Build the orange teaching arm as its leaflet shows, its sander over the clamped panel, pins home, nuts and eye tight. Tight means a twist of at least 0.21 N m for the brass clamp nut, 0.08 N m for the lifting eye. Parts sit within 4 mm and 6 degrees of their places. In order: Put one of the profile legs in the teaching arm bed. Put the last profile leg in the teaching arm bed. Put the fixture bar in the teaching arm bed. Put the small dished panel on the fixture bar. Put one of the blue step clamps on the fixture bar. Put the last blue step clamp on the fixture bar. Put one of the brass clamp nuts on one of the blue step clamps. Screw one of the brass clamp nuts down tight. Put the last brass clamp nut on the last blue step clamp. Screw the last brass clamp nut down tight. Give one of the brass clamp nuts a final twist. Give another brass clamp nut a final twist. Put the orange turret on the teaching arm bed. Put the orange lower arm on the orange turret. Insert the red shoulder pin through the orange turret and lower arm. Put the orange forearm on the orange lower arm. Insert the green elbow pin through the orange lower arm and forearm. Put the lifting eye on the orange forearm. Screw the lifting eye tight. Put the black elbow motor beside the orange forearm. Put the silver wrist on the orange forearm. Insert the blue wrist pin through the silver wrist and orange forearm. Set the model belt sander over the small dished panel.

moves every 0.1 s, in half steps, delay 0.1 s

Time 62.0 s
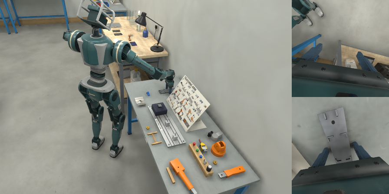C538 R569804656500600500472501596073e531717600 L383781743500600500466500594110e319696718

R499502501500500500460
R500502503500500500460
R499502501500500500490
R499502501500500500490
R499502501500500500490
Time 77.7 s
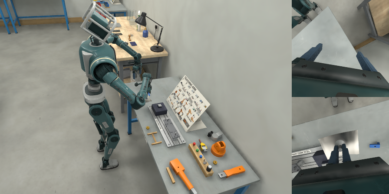C538 R512775588499600500469500595012e496727515 L488781686500600500550500587110e428695718

R570480396499500499500e491460423
R571480395e488458429
R571480395e486458436
R570480396
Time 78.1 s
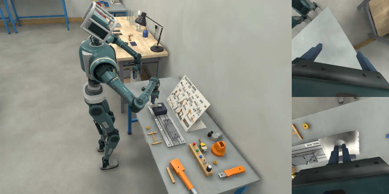C538 R527770566500600500468500595012e494718499 L488781686500600500550500587110e428696718

R570478396
R570478396499502499500
R570482396
R570486393
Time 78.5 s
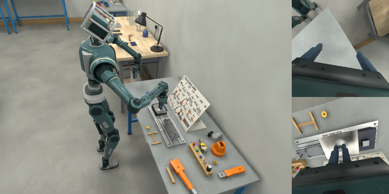C538 R541766545500600500469500595012e491710489 L488781686500600500550500587110e428696718

R571498395
R565514400500500497500
R552538421
R536556444
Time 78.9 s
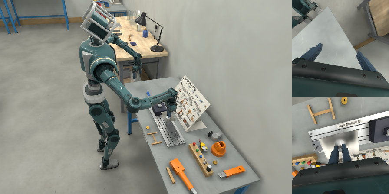C538 R557767520500600500469500595012e491707486 L488781686500600500550500587110e428696718

R521558472
R509544489
R500524500
hold
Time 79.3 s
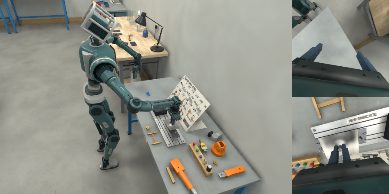C538 R561777515501600500469500595012e491709488 L488781686500600500550500587110e428696718

hold
hold
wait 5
R501498501
hold
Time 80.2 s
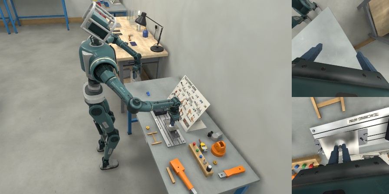C538 R561778515501600500469500595012e491710488 L488781686500600500550500587110e428696718

hold
hold
R500500503501500501500
R501504504501498504500
R504508504
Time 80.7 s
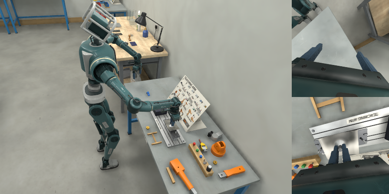C538 R561778515500600500469500595012e491710489 L488781686500600500550500587110e428696718

R501508501
R500508500
R499508499
R500508500
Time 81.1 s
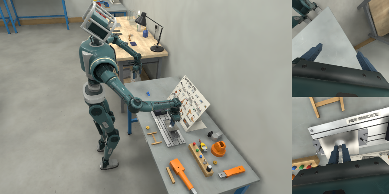C538 R561780516499600501469499595012e492711490 L488781686500600500550500587110e428696718

R500508500
R500508500
R500508500
R500506500
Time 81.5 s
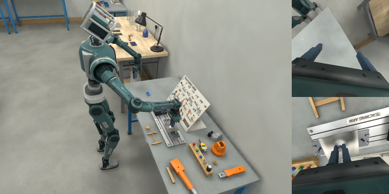C538 R561782516499600500469499595012e492712491 L488781686500600500550500587110e428696718

hold
R500500500
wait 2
R500500500500500500516 L489494502
R500498500 L473486503
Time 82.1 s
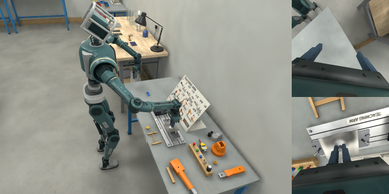C538 R561782516499600500469499595012e492712491 L488781686500600500550500587110e428696718

R500484500 L453474509
R497466506500500500521 L436464511
R489452532503496500500e499480487 L419456513
R477450566504488502500 L410452516
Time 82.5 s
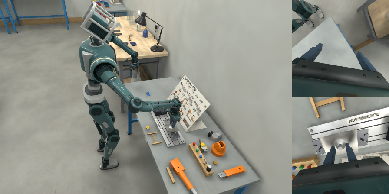C538 R561779516499600500469500595037e492711490 L480776687500600500550500587110e419692721

R466460595507474502500 L416456516
R458472616513460502500 L429462512
R457482626517452503500 L452472507
R455490625517448503500 L469482505
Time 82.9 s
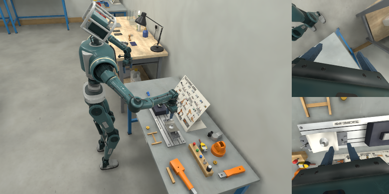C538 R555770534498600506452494588042e493710490 L462767690501600500550499587110e400685723

R457496626517448500500 L481490504
R455500627518448499500 L489496502
R457506626520450498500e518520546 L496498501
R457512626520450495500
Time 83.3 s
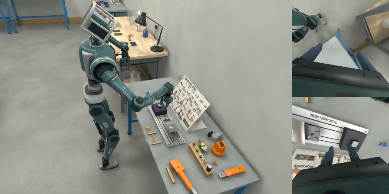C538 R546769560493598516424484563042e496714498 L458764691501600500550500587110e395683723

R457520623519450493500
R455526625520450492500
R457534623521450491500
R458538619521452491500
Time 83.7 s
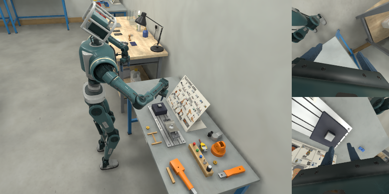C538 R536773587489596527406481529042e499720510 L458764691500600500550500587110e394683723

R458544619523452489500
R460546618523452487500
R460550615523454484500
R461552611522456485500
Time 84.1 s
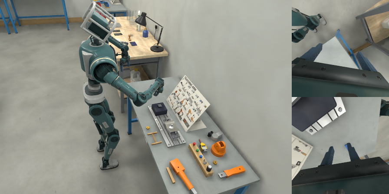C538 R528782612485591538401487491042e499726526 L458764691500600500550500587110e395683723

R466552598519466488500
R471548583513478490500
R480542557506490495500
R488532534
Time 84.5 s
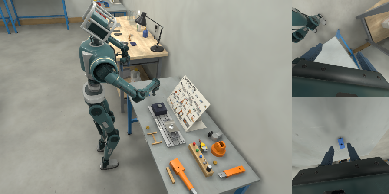C538 R520792633482587545406498466042e495731542 L458764691500600500550500587110e395683723

R497518514501500499500
hold
hold
hold
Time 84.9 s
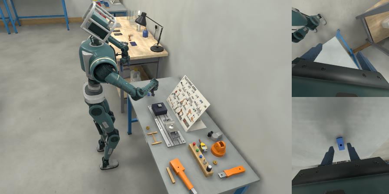C538 R518797637482587546407500464042e494732547 L458764691500600500550500587110e395683723

hold
R494512508
R491524517500502500500
R490528518
R495520513
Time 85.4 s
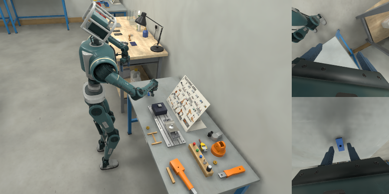C538 R517799639482587546407500464042e493733549 L458764691500600500550500587110e395683723

R497512506
hold
hold
R500498500500500500460
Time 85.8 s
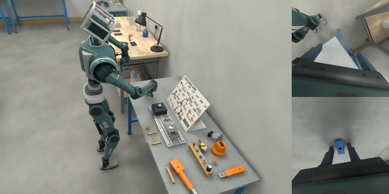C538 R517802640482587546406500465042e491733552 L458764691500600500550500587110e395683723

R500500500499500501460
R500500500500500500460
R500500500500500500500
hold
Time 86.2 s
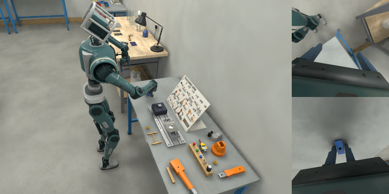C538 R517802641482587546406499465021e492733552 L458764691500600500550500587110e395683723

R500500500
hold
hold
R500484500
R502462496e516488482
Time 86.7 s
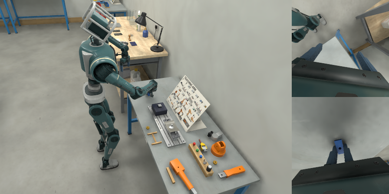C538 R517801640482587546406499465019e492733551 L458764691500600500550500587110e395683723

R508436485499500499500e527480464
R512418466496500498500
R522418436490500498500
R532430409486500497500
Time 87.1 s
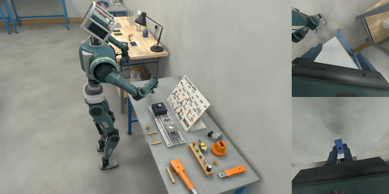C538 R519788636484588544406500465019e496730545 L458764691500600500550500587110e395683723

R540448388482500495500
R543468380482502495500
R546480374482502495500
R546486371482500495500
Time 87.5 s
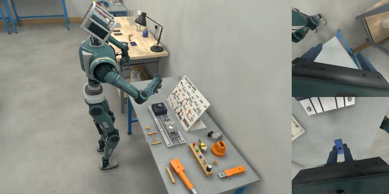C538 R527778612488593533406500466019e501724529 L458764691500600500550500587110e395683723

R545488373482500495500
R545488373482500495500
R546488374482502495500
R546488374483502494500e495462436
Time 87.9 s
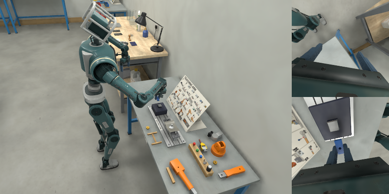C538 R536775586491597521406499466019e501718513 L458764691500600500550500587110e395683723

R546488374483500494500
R543488374483500494500
R545490373480502494500
R545490375480502494500
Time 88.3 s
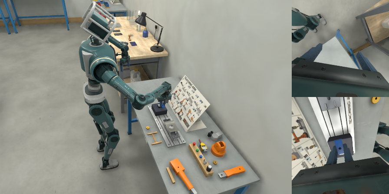C538 R546773559495599509406499467019e499711500 L458764691500600500550500587110e395683723

R542498387486500494500
R534506405492500497500
R523516434
R512520464497500500500
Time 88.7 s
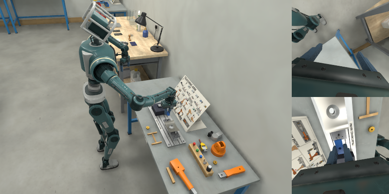C538 R554774536498600501405499468019e495707491 L458764691500600500550500587110e395683723

R505516485
hold
hold
hold
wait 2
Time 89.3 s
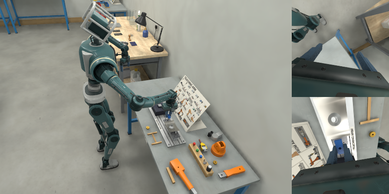C538 R555776534498600500405498468019e495707491 L458764691500600500550500587110e395683723

hold
R501502501
R501506501501502501500
R500508503
R499510501
R500510500
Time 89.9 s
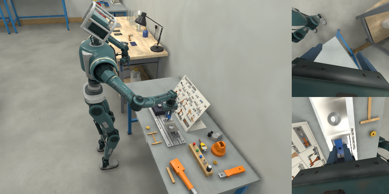C538 R555777535498600500405498468019e495708492 L458764691500600500550500587110e395683723

R500512500
R500510500
R500510500
R500510500
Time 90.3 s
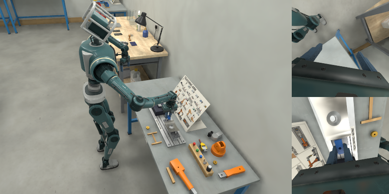C538 R555779535498600500405498468019e495708492 L458764691500600500550500587110e395683723

R500510500
R500510500
R500510500
R500510500
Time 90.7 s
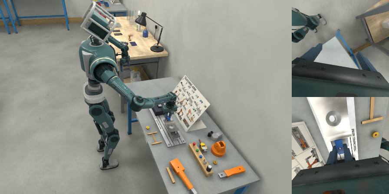C538 R555781535498600500405498468019e495709493 L458764691500600500550500587110e395683723

R500510500
R500512500
R500512500
R500508500
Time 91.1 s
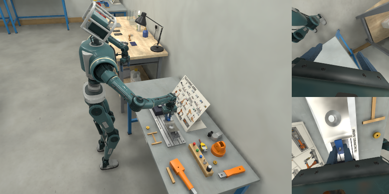C538 R555784534498600500405498468019e495710494 L458764691500600500550500587110e395683723

hold
hold
R500504500500500500516
hold
hold
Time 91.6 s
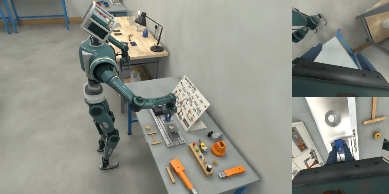C538 R555784534498600500405498468030e495711494 L458764691500600500550500587110e395683723

hold
R500490500
R500476500
R502456496
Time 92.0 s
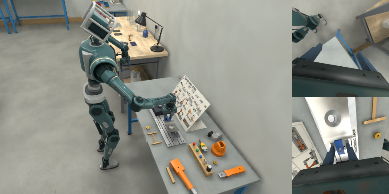C538 R555784535498600500405498468035e495710494 L458764691500600500550500587110e395683723

R503436489
R508414479
R511400468e498454472
R513394458e498450472
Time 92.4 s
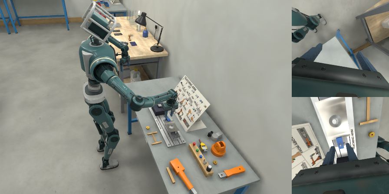C538 R556768532498600500405499468035e495703489 L458764691500600500550500587110e395683723

R513392455
R511390462500500500500
R508388473
R500388494
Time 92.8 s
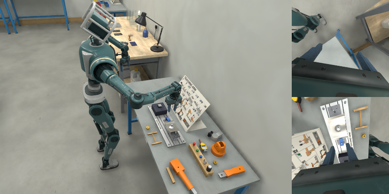C538 R558748524499600501405499468035e494696485 L458764691500600500550500587110e395683723

R494390520
R488404539
R484428550e521474519
R484450548e518472516
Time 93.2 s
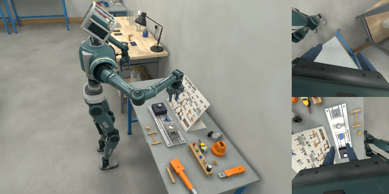C538 R557726526499600500405499468035e497690486 L458764691500600500550500587110e395683723

R488468536e510480510
R494484522e507488507
R498496510e504496504
R500500503
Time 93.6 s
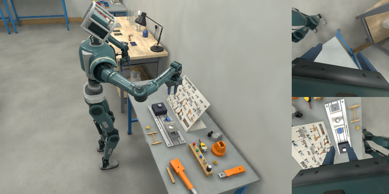C538 R555718534499600500405499468035e500685489 L457764691500600500550500587110e395683723

hold
hold
B500500503
B500501513
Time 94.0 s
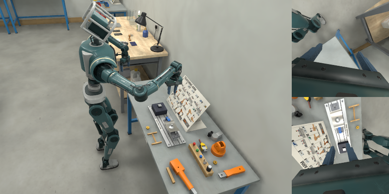C538 R555718535499600500405499468035e500686489 L457764691500600500550500587110e395683723

B501502527
B501503541
B502504554
B502504564
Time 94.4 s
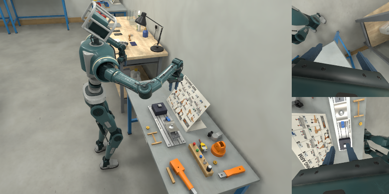C538 R559718549498600500408499460035e507686496 L448764696500600500542500591110e385683722

B502504570
B501505575
B502505577
B502505575
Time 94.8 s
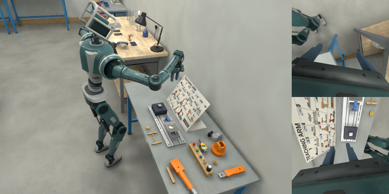C538 R564718582498600500419498442035e523686519 L425764703500600500522500598110e359683716

B502505571
B501504562
B501503553
B501503541
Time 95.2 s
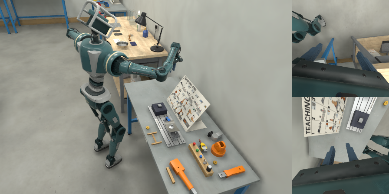C538 R562718615499600499432498427035e535686546 L402764706500600500502500600110e334683705

B501502528
B501501513
B501500509
B501501516
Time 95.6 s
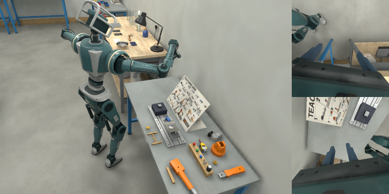C538 R560718626499600499437499422035e538686558 L394764706500600500495500600110e324683699

B501501532
B502502546
B504502558
B505503567
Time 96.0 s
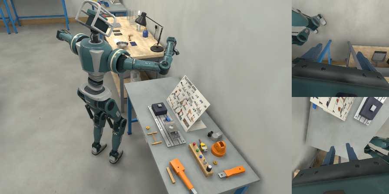C538 R555718646499600499447499415035e541686576 L380764704500600500483500598110e311683688

B505503573
B504504576
B504504577
B504503573
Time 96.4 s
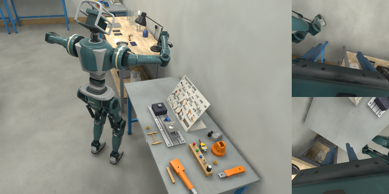C538 R540718679499600499467499406035e542686607 L356764697500600500462500592110e293683667

B504502566
L501500499 B503502559
B503502547
B502502534
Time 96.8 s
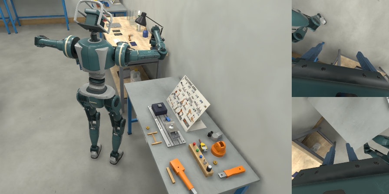C538 R523718701499600499484498401035e538686632 L339764688500600500446500584110e282683647

B501501520
hold
hold
hold
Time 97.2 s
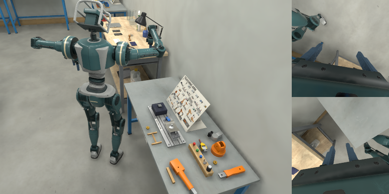C538 R519718706499600499487499401035e536686637 L336764686500600500443500582110e280683643

hold
hold
R500502500 L500502500
R500508500e500508500 L500508500e500508500
R500516500e500516500 L500516500e500516500
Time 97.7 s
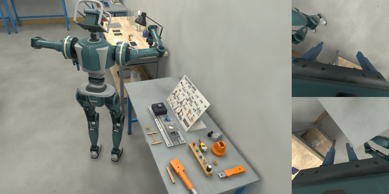C538 R519718706499600499487499401035e536686636 L336764686500600500443500583110e280683643

R500526500e500526500 L500526500e500526500
R500534500e500534500 L500534500e500534500
R500542500e500542500 L500542500e500542500
R500550500e500546500 L500550500e501546501
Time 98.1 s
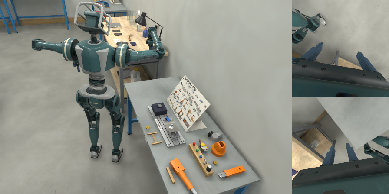C538 R519725706499600499487499401035e536693636 L336771686500600500443500582110e280690644

R500550500e501546499 L500550500e501544501
R500548500e501544499 L500548500e501544501
R500546500e500544500 L500546500e500544500
R500546500e500546500 L500546500e500546500
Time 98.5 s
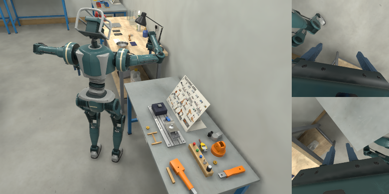C538 R519734706499600499487499401035e537700636 L336780686500600500443500582110e281697644

R500544500e500546500 L500544500e500544500
R500544500e500544500 L500544500e500544500
R500546500e500544500 L501546499e500546500
R500544500e500544500 L500542500e500546500
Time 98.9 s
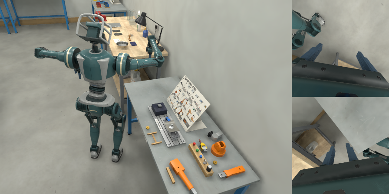C538 R519743706499600499487499401035e537710636 L336789686500600500443500582110e281707644

R500544500e500546500 L500542500e500546500
R500544500e500548500 L500546500e500546500
R500546500e500548500 L500548500e500548500
R500548500e500548500 L500546500e500548500
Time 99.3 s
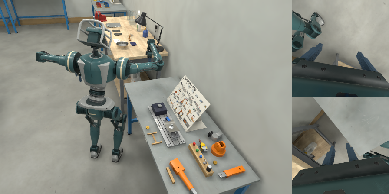C538 R519753706499600499487499401035e537719636 L336799686500600500443500582110e281716644

R500550500e500548500 L500548500e500548500
R500548500e500548500 L500550500e500548500
R500546500e500546500 L500546500e500546500
R500546500e500546500 L500546500e500546500
